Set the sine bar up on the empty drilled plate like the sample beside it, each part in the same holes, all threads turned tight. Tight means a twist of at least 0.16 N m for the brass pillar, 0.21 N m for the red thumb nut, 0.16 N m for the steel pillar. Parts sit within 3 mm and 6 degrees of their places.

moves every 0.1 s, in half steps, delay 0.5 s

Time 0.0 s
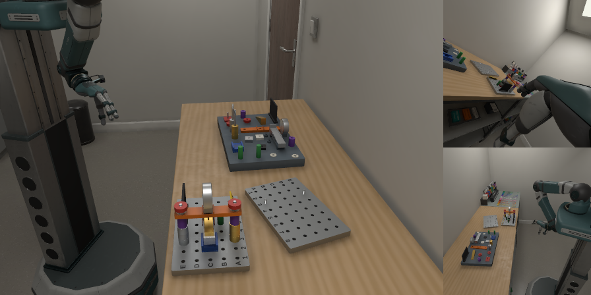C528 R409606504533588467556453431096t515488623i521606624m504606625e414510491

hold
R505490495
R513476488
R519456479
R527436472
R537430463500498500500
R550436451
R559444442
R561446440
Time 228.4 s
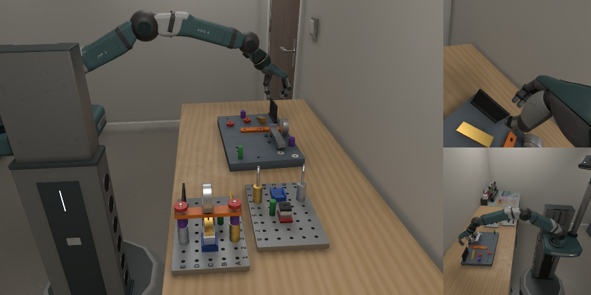C528 R550613574499600503599501512032t515524624i521570625m504570625e437543549

hold
hold
hold
R502490499t500504500i500497500m500497500
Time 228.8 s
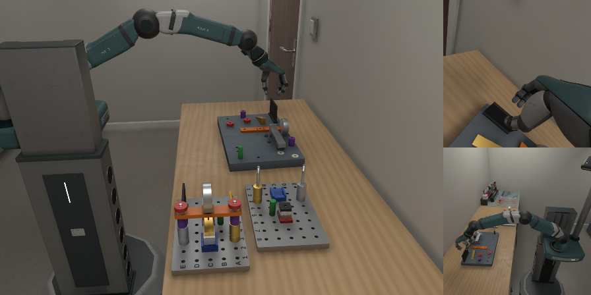C528 R549613584499600503599501512032t515524624i521570625m504570625e436543560

R502482496t500505500i500495500m500495500
R503494492
R505516488500502500500t501506498i500496499m500498499
R505532490t500501500i500499500m501500500
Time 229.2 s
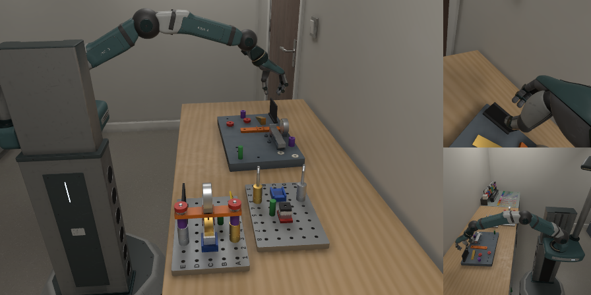C528 R549613584499600504599501512032t515524624i521570625m504570625e436543561

R502532496t501507499i500496499m500498500
R498522501t501512497i500492498m500496499
R498512501t500498500i500501500m500501500
R500506500i500504501m500501500
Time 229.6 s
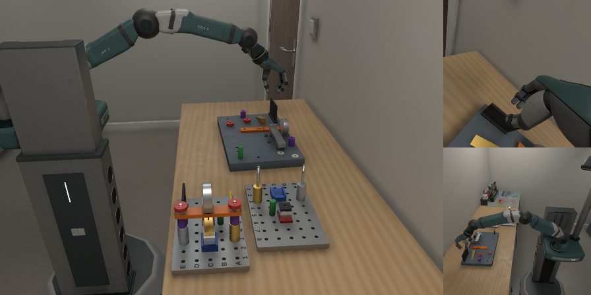C528 R550612583499600503599501511022t515528624i521566625m504566625e436543561

R500504500m500502501
hold
hold
hold
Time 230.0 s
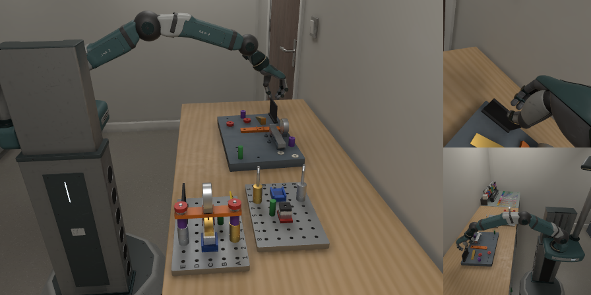C528 R550617582499600504599501511009t516538622i521560624m504563624e437545560

R500506500
R500514500
R500518500
R500518500
R500516500
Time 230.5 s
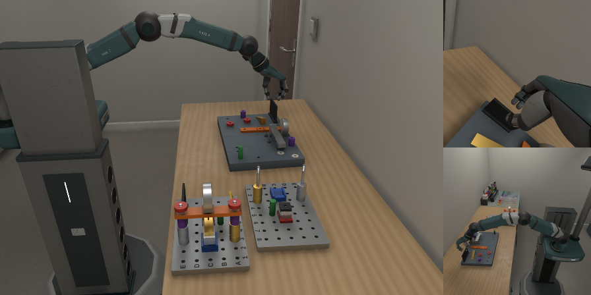C528 R550618582499600503599501511021t515529624i521565625m504565625e437546560

R500518500
R500518500
R500516500
hold
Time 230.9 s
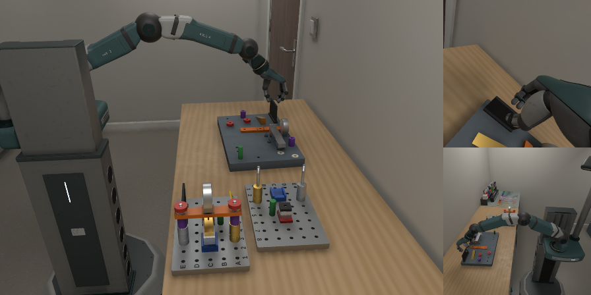C528 R550621582499600503599501511021t515529624i521565625m504565625e438547561

R500502500
hold
hold
Rt500504500i500496500m500495500
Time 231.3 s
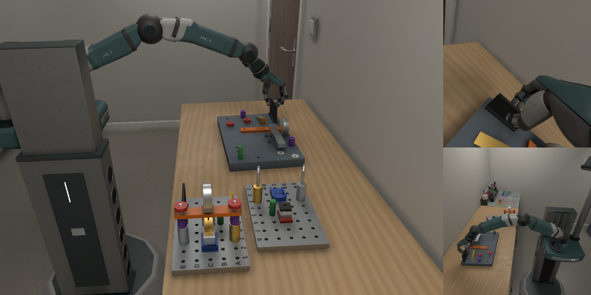C528 R550625582499600503599501511021t515529624i521565625m504565625e439548561

hold
Ri500496500m500495500
Rt500503500i500496500m500495500
Ri500496500m500495500
Rt500503501i500495500m500495500
Rt500503501i500495500m500495500
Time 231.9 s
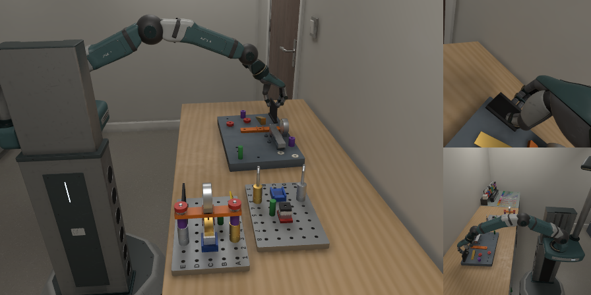C528 R550625582499600503599501511017t515531624i521563625m504563625e439548561

Rt500504500i500495500m500495500
Rt500501500i500495500m500499500
Rt500505498i500498499m500498499
Rt501512496i499495497m500497498
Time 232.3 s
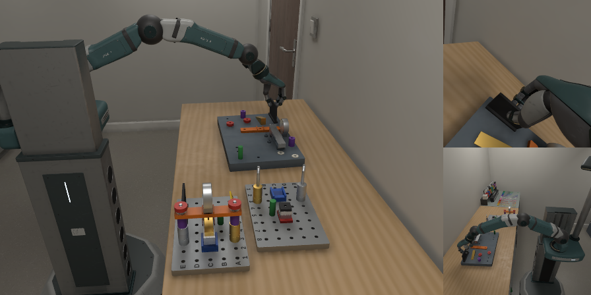C528 R550625582499600503599501511008t515534624i521558625m504557625e439548561

Rt501518494i499492496m500495497
R500496500
R500486500i499491496m500494497
R500472500
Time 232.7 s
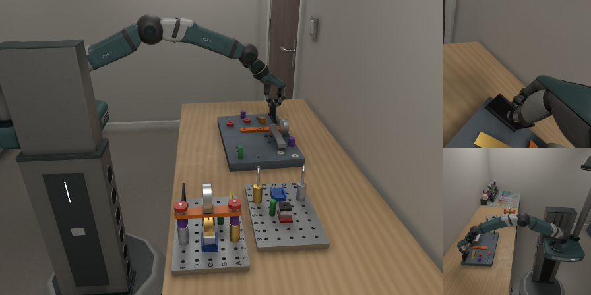C528 R550625582499600503599501511003t515535625i521553626m504554626e439548561

R499460498
R496448493
R493434483500502500500
R485428468500504500500
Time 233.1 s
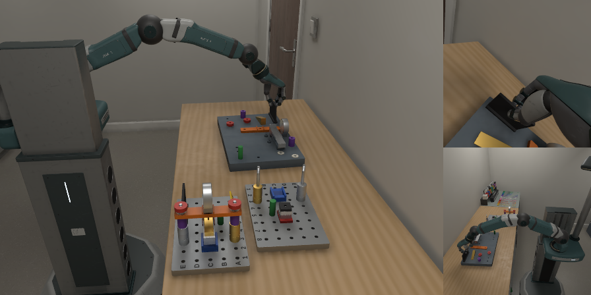C528 R550625582499600503599501511001t515538624i521554625m504554625e439548561

R479428455500506500500
R476438449500508503500
R480448453500508503500
R485460465
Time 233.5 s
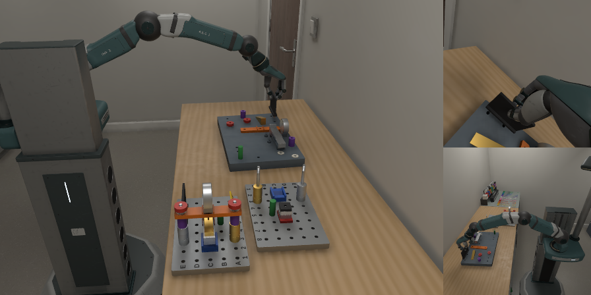C528 R550616581499600503599501510001t515538624i520554625m503554625e437545560

R489470475500504500500
R491484484
R496494493
R500498497
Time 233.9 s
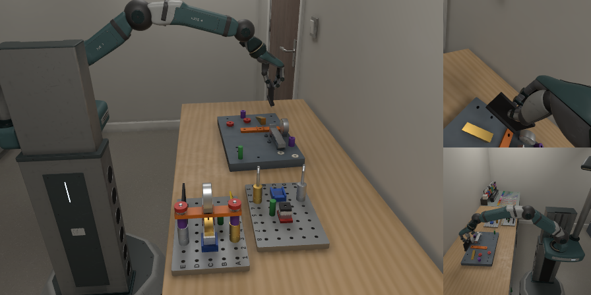C528 R546602572499600504600501506001t515538624i520554625m503554625e432536556

hold
hold
R500500500 B498500500
B494500500
